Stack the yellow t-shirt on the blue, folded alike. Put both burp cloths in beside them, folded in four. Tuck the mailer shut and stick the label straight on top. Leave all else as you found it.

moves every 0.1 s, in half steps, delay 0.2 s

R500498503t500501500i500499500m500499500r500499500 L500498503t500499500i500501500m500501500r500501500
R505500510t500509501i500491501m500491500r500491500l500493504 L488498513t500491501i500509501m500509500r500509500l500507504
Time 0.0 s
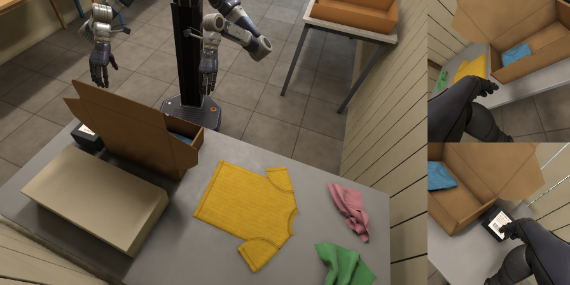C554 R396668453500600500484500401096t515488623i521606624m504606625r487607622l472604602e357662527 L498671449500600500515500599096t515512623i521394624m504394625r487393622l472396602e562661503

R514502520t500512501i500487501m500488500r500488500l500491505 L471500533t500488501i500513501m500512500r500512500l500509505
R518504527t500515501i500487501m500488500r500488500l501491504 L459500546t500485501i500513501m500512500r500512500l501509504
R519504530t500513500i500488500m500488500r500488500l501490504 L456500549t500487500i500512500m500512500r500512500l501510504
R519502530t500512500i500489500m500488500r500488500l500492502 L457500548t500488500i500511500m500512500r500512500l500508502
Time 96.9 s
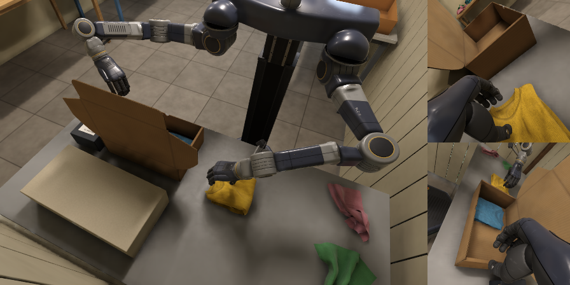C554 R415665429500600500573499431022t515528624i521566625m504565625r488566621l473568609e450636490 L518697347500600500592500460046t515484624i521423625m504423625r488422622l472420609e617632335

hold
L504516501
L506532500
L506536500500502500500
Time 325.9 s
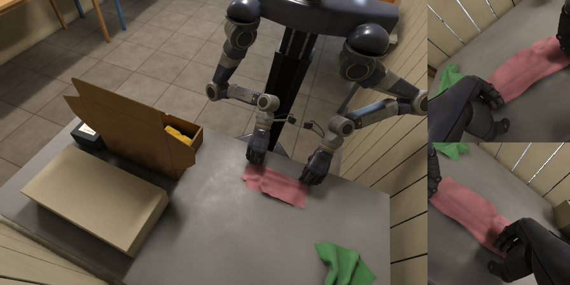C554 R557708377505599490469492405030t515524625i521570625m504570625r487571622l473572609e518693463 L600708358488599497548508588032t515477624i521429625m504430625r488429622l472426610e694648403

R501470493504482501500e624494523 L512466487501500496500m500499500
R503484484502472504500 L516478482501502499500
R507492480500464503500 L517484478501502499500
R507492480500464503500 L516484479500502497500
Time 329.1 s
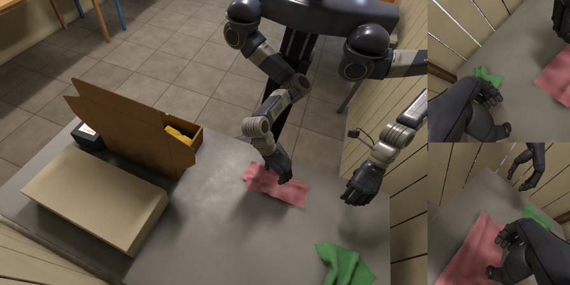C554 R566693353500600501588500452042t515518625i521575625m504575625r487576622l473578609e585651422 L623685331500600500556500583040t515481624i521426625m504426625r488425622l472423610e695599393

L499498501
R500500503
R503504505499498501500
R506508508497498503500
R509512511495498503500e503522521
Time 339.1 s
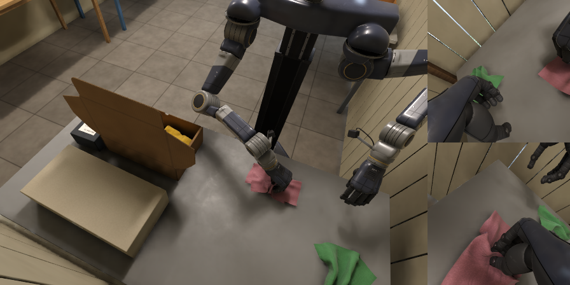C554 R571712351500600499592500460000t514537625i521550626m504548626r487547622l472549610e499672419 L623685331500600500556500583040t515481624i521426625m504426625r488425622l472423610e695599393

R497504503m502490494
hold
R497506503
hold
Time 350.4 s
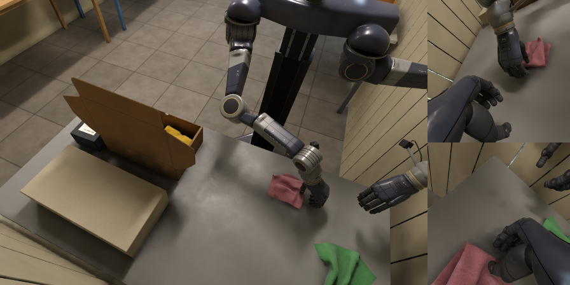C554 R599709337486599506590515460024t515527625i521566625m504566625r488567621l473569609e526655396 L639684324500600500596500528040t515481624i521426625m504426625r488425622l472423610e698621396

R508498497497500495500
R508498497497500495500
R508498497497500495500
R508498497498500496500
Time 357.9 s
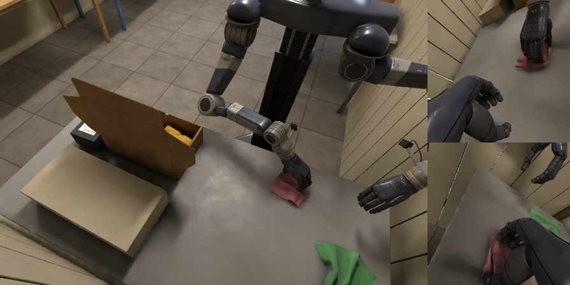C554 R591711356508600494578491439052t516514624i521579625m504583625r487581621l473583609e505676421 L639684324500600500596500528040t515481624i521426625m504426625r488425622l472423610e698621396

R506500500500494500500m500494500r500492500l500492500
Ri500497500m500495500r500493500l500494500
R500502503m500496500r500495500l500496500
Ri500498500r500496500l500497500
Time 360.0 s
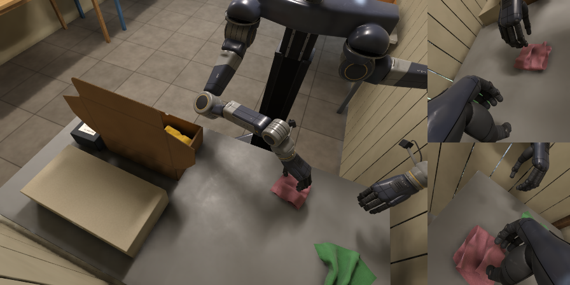C554 R579691345501600499587499450041t515519624i521575625m504575625r487575622l472577609e502662408 L639684324500600500596500528040t515481624i521426625m504426625r488425622l472423610e698621396

R490490496501498501500
hold
R500498503
Rt500501500i500499500m500499500r500499500l501499500
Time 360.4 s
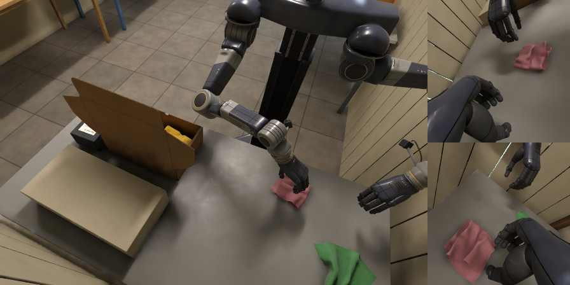C554 R576688343500600500588500452041t515519624i521575625m504575625r487575622l472577609e501660406 L639684324500600500596500528040t515481624i521426625m504426625r488425622l472423610e698621396

R513510501500504500500t500504500i500498500e504498496
R531528498499510499500t500501500i500499500
R541536499499512499500
R543538500500512500500
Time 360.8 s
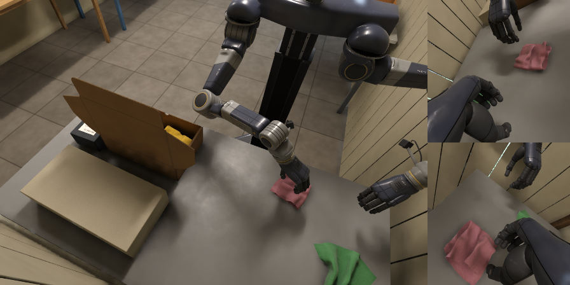C554 R580691342500600500586500449037t515521624i521573625m504574625r488574622l473576609e502660406 L639684324500600500596500528040t515481624i521426625m504426625r488425622l472423610e698621396

R543536500500512500500
R543536500497512500500
R531534501497508500500
R514528502
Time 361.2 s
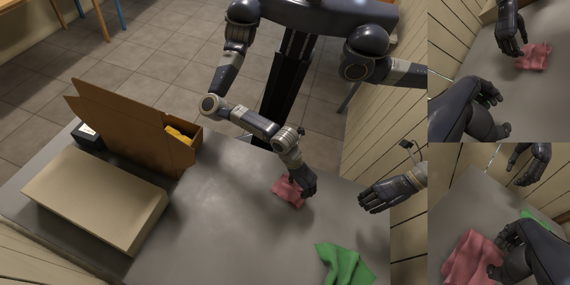C554 R589700342500600500581500441038t515521624i521573625m504574625r488574622l473576609e509663405 L639684324500600500596500528040t515481624i521426625m504426625r488425622l472423610e698621396

R504524501500502500500
R503524503
R506526503
R506524503499500499500
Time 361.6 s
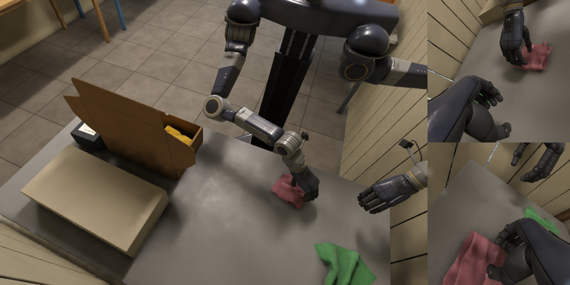C554 R592707342500600500580500440038t515521624i521573625m504574625r488574622l473576609e511665406 L639684324500600500596500528040t515481624i521426625m504426625r488425622l472423610e698621396

R503516503
hold
hold
hold
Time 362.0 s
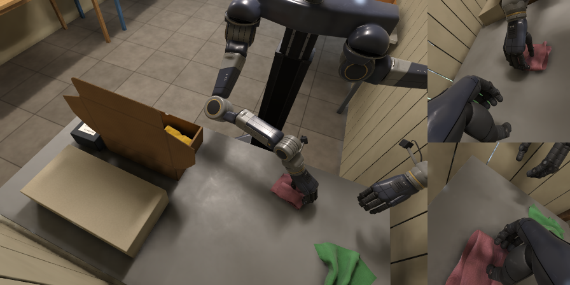C554 R593710342500600500580500440038t515521624i521573625m504574625r488574622l473576609e512667407 L639684324500600500596500528040t515481624i521426625m504426625r488425622l472423610e698621396

hold
hold
hold
R499496501
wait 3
R500504503
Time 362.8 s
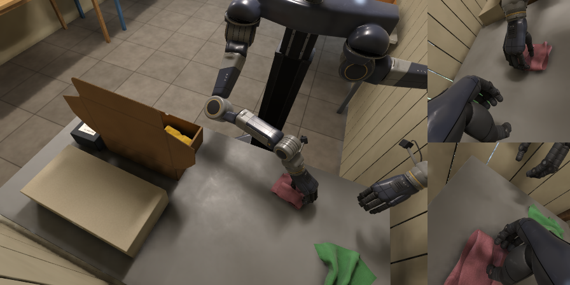C554 R593710342500600499580500440038t515521624i521573625m504574625r488574622l473576609e512666407 L639684324500600500596500528040t515481624i521426625m504426625r488425622l472423610e698621396

R500510503
R499510501
hold
R500502503
R500502503
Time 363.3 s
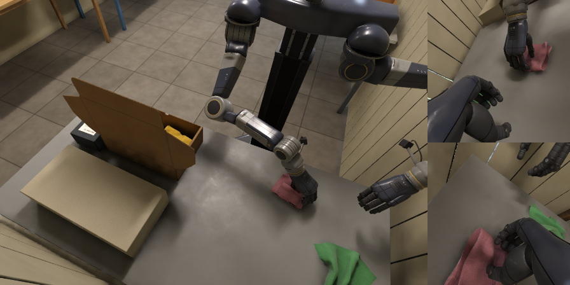C554 R593711341500600500580500440038t515521624i521573625m504573625r488574622l473576609e512667407 L639684324500600500596500528040t515481624i521426625m504426625r488425622l472423610e698621396

hold
R497502503m500500501
hold
R500502503
hold
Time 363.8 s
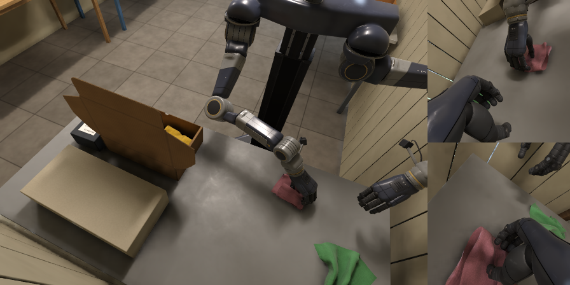C554 R593712342500600499580500440038t515520624i521573625m504573626r488574622l473576609e512667407 L639684324500600500596500528040t515481624i521426625m504426625r488425622l472423610e698621396

Rt500499500
Rt500501500i500499500m500498499r500498500l500499500
R497504503t500504500i500495500m500494500r500495500l500496500
Rl500496500
Rt500504500i500495500m500495500r500495500l500496500
Rt500504500i500495500m500494500r500495500l500495500
R499506501t500504500i500495500r500495500l500495500
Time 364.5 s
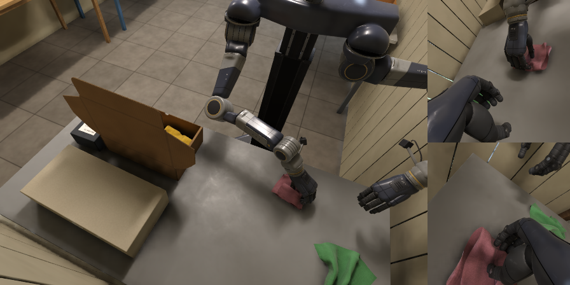C554 R593712342500600499580500440030t515523624i521568625m504567625r488568622l473572609e512667407 L639684324500600500596500528040t515481624i521426625m504426625r488425622l472423610e698621396

Rt500505500i500495500m500495500r500495500l500495500
Rt500505500i500495500m500494500r500495500l500495500
Rt500506500i500495500m500494500r500495500l500495500
R499506501t500506500i500495500m500494500r500495500l500495500
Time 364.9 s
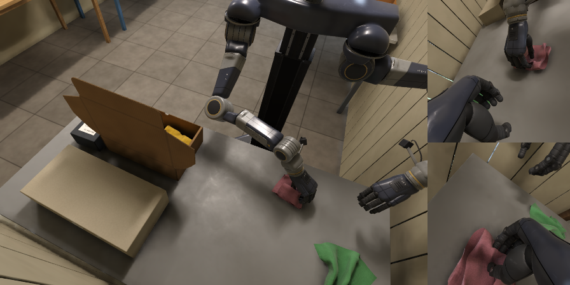C554 R593712342500600499580500440022t515525625i521562626m504561626r488562622l473565609e513667407 L639684324500600500596500528040t515481624i521426625m504426625r488425622l472423610e698621396

Rt500507500i500494500m500494500r500495500l500495500
Rt500503500i500494500m500494500r500495500l500495500
R499506504t500502499i500494499m500494499r500495500l500495500
Ri500493499m500493499r500495500l500494500
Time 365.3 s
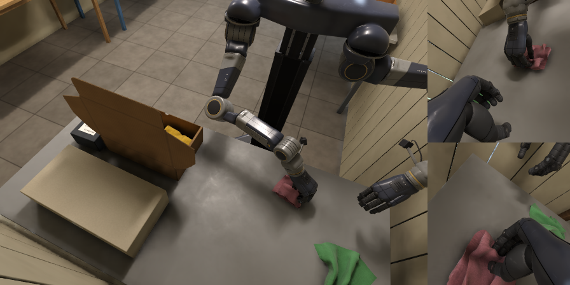C554 R593712341500600499580500440013t515528625i521556626m504554626r487555622l472559609e513667407 L639684324500600500596500528040t515481624i521426625m504426625r488425622l472423610e698621396

R497504503i500494499m500494499r500495500l500494500
R497504503r500495500l500494500
Rt501505500i500499500m500499500
R497506503t502519495i499493497m501496498
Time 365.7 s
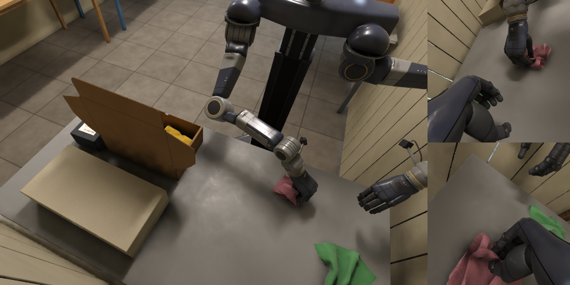C554 R593712341500600499580499440006t515528624i521549625m504548625r487549622l472550610e513667407 L639684324500600500596500528040t515481624i521426625m504426625r488425622l472423610e698621396

Rt503532488i498485493m501492496
Rt504536483i498481490m501490494
Ri497482491
Rm501489494
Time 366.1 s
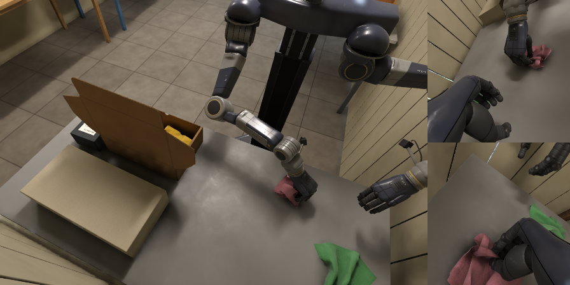C554 R593712341500600499580499440000t516534624i522548625m505548625r487547622l472549609e513667407 L639684324500600500596500528040t515481624i521426625m504426625r488425622l472423610e698621396

hold
Rt504535483i497481490
Ri497480490
hold
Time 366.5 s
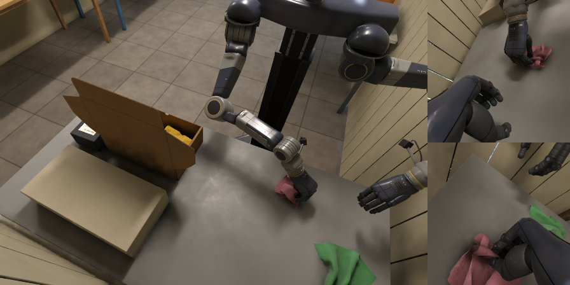C554 R593712341500600499580499440000t515534624i521548625m503548625r487547622l472549609e513667407 L639684324500600500596500528040t515481624i521426625m504426625r488425622l472423610e698621396

hold
Rt505536483
R497506503
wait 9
R497490503
R496482504
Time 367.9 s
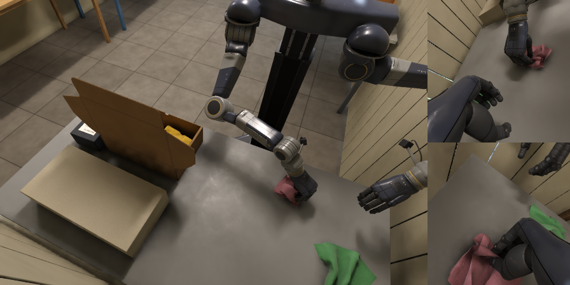C554 R593712341500600499580499440000t515534624i521548625m503548625r487547622l472549609e513667407 L639684324500600500596500528040t515481624i521426625m504426625r488425622l472423610e698621396

R496476504i497479489
R496472504
R496468504
R497470506501500501500t505536482
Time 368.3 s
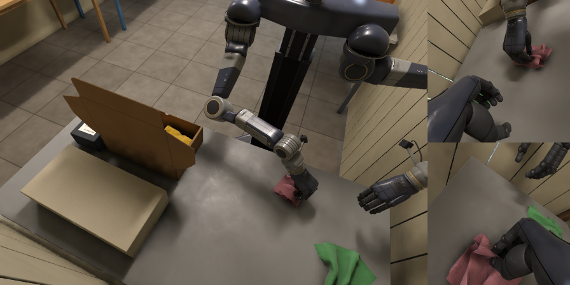C554 R592707342500600499580500440000t515534624i521548625m503548625r487547622l472549609e512666407 L639684324500600500596500528040t515481624i521426625m504426625r488425622l472423610e698621396

R499472504
R499470504
R497470506
R496474504
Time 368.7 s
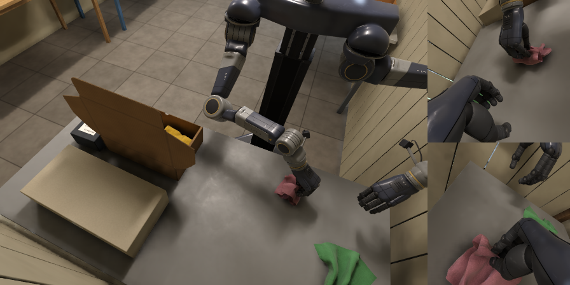C554 R592700342499600500580501440000t515534624i521548625m503548625r487547622l472549609e511664405 L639684324500600500596500528040t515481624i521426625m504426625r488425622l472423610e698621396

R497484503
hold
hold
hold
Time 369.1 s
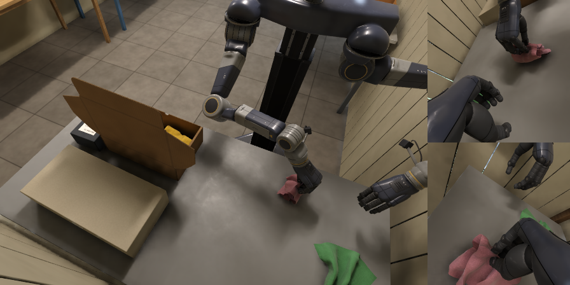C554 R591697343499600500580501440000t515534624i521548625m503548625r487547622l472549609e511663404 L639684324500600500596500528040t515481624i521426625m504426625r488425622l472423610e698621396

hold
R503506500
R508514497
R510518495
R508518494
R508518494500500497500
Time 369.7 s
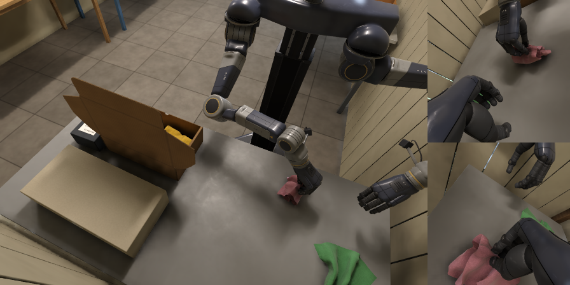C554 R593700342499600500580501440000t515534624i521548625m503548625r487547622l472549609e512663404 L639684324500600500596500528040t515481624i521426625m504426625r488425622l472423610e698621396

R510518495
R508516497
R505516497
R504518498
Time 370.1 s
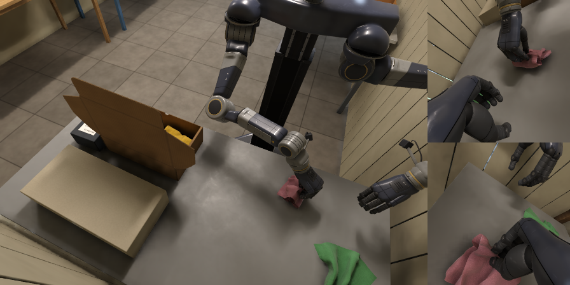C554 R595704340501600501580500440000t515534624i521548625m503548625r487547622l472549609e514664404 L639684324500600500596500528040t515481624i521426625m504426625r488425622l472423610e698621396

R504518498e505498497
R506516500
R504514498
R501510501
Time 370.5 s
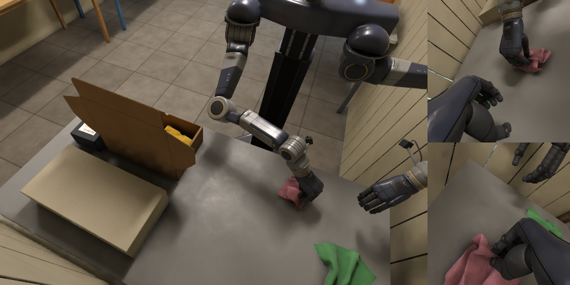C554 R596708339501600500580500440000t515534624i521548625m503548625r487547622l472549609e516664404 L639684324500600500596500528040t515481624i521426625m504426625r488425622l472423610e698621396

hold
hold
R499500501499502501500t504535484i497480490
R501502501t503525490i498490495m502497497r499506501l499506501
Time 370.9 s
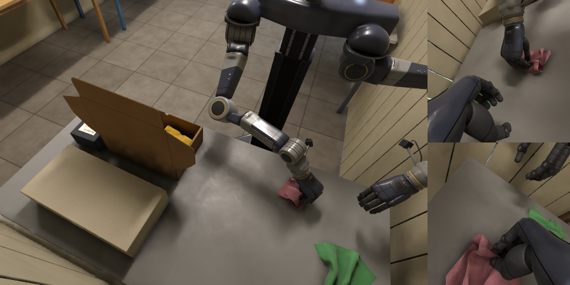C554 R597710339501600500580500440000t515534624i521548625m503548625r487547622l472549609e516665404 L639684324500600500596500528040t515481624i521426625m504426625r488425622l472423610e698621396

Rt501503498i500511501m501511500r499516501l498515501
Rt500487501i500521501m501522501r500524500l500521500
Rt500482501i501520500m501519500r500520500l501520499
Ri500516499m500514499r501511499l502512499
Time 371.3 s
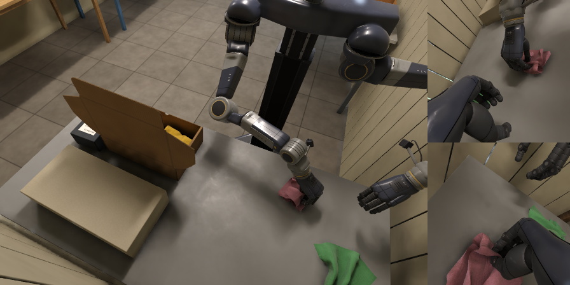C554 R597710339500600500579500439009t515535623i521559626m504559626r487563623l471563610e517665404 L639684324500600500596500528040t515481624i521426625m504426625r488425622l472423610e698621396

Rt500494500i500507499m500506499
Rm500503500
Rl500501500
hold
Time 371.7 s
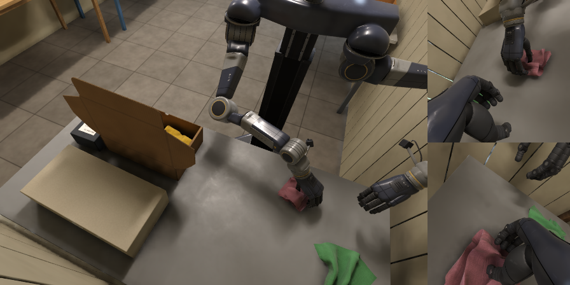C554 R597710339500600500579500439039t515520624i521574625m504573625r488574622l472576610e516665404 L639684324500600500596500528040t515481624i521426625m504426625r488425622l472423610e698621396

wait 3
R499484501
R499468501500498500500
R499462501
R499462501
R497460500
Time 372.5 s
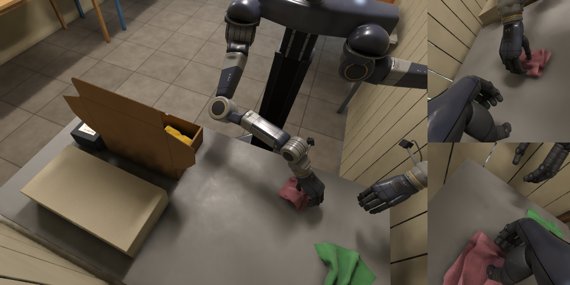C554 R597705339500600500580500440039t515520624i521574625m504573625r488574622l472576610e516663403 L639684324500600500596500528040t515481624i521426625m504426625r488425622l472423610e698621396

R494460500
R494460500
R494462500
R496476502
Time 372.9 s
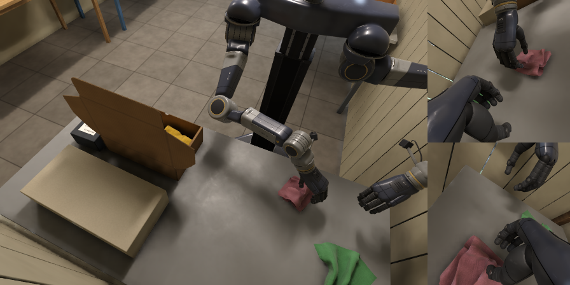C554 R596698338500600500580500440039t515520624i521574625m504573625r488574622l472576610e515660401 L639684324500600500596500528040t515481624i521426625m504426625r488425622l472423610e698621396

hold
hold
hold
hold
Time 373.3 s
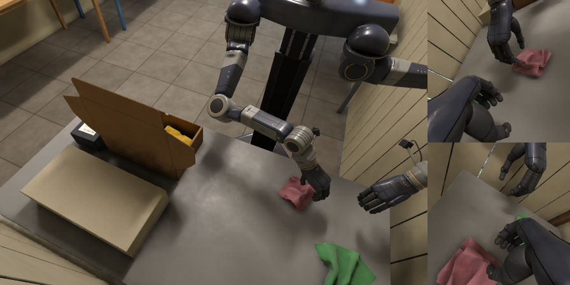C554 R596694338500600500580500440039t515520624i521574625m504573625r488574622l472576610e515659400 L639684324500600500596500528040t515481624i521426625m504426625r488425622l472423610e698621396

R504520501499506499500t500499500i500501500m500502500r500502500l500502500e501502501
R508538500499512499500
R510544498500514500500m500501500r500501500
R510542498500514500500
R504534501500508500500
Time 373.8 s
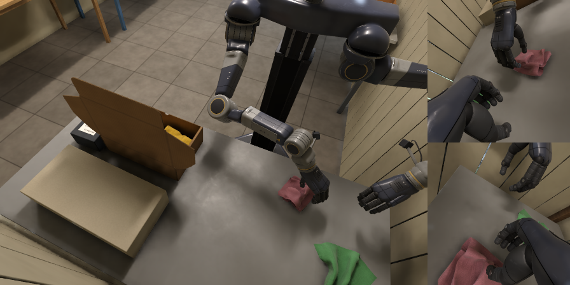C554 R598702337500600500574500433041t515519624i521574625m504575625r487575622l472578610e516661401 L639684324500600500596500528040t515481624i521426625m504426625r488425622l472423610e698621396

R499524501501502501500
R499520501
R500518503501500501500
R500518503
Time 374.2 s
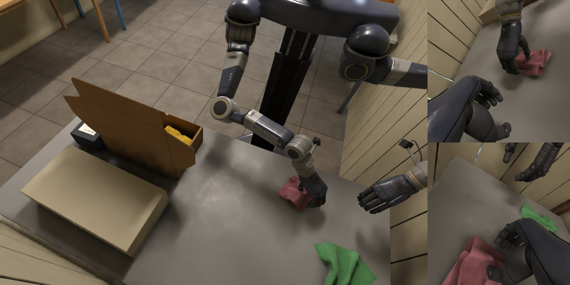C554 R598707337499600501573501431041t515519624i521575625m504575625r487575622l472578610e518663402 L639684324500600500596500528040t515481624i521426625m504426625r488425622l472423610e698621396

R499518501500500503500
R499510501
hold
hold
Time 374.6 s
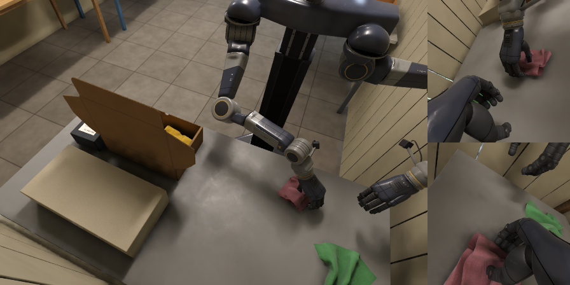C554 R598711337498600502573503431041t515519624i521575625m504575625r487575622l472578610e519664403 L639684324500600500596500528040t515481624i521426625m504426625r488425622l472423610e698621396

R499500501
R499504501
R500508503
R500506503
R499504504
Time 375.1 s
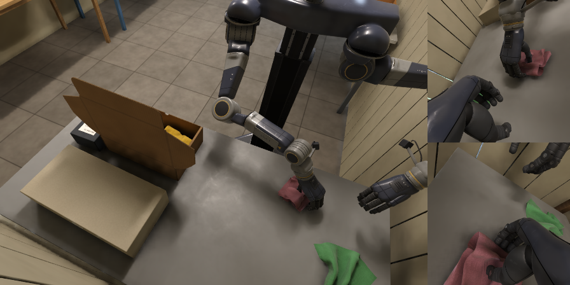C554 R598712337498600502573503431041t515519624i521574625m504575625r487575622l472578610e519664403 L639684324500600500596500528040t515481624i521426625m504426625r488425622l472423610e698621396

R499506504
hold
hold
Ri500501501
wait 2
Rt500505500i500495500m500496500r500495500l500496500
R497506503501500501500
Ri500494500m500495500r500495500l500496500
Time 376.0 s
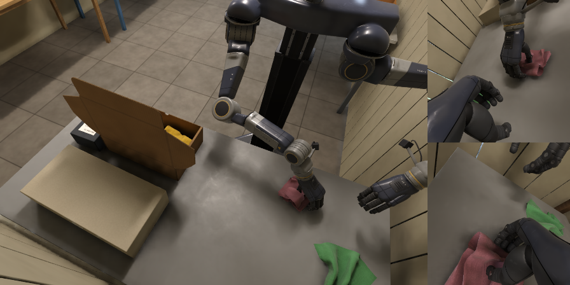C554 R598712337498600501573502431041t515519624i521574625m504575625r487575622l472577610e519664403 L639684324500600500596500528040t515481624i521426625m504426625r488425622l472423610e698621396

R497508506t500504500i500494500m500496500r500495500l500496500
Rt500504500i500494500m500496500r500495500l500495500
Rt500504500i500493500m500495500r500495500l500495500
R496508504t500505500i500493499m500495500r500495500l500494500
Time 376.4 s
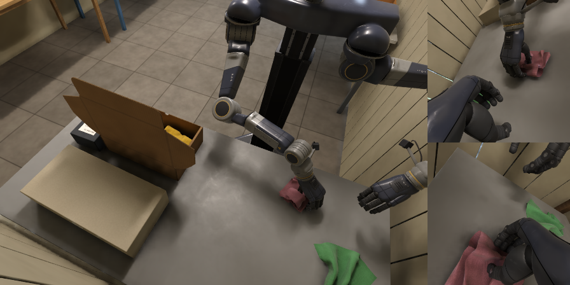C554 R598712337498600501573502431031t515523624i521569626m504569625r488568622l472572610e520664403 L639684324500600500596500528040t515481624i521426625m504426625r488425622l472423610e698621396

Ri500493499m500495500r500495500l501494500
Rt500505500i500494500m500495500r500495500l501494500
Rt500505500i500496500m500495500r500495500l500494500
Rt500506500i500495500m500495500r500494500l500494500
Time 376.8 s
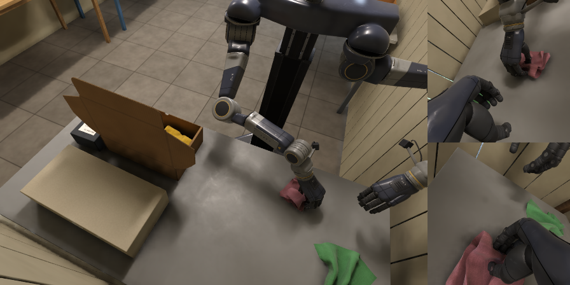C554 R598712337498600502573503431021t515526625i521561625m504563625r488562622l472564610e520664403 L639683324500600500596500528040t515481624i521426625m504426625r488425622l472423610e698621396

Rt500502500i500494500m500495500r500494500l500494500
R497506503i500494500m500495500r500494500l500494500
Ri500493499m500494499r500494500l500494500
Ri500493499m500494500r500494500l500494499
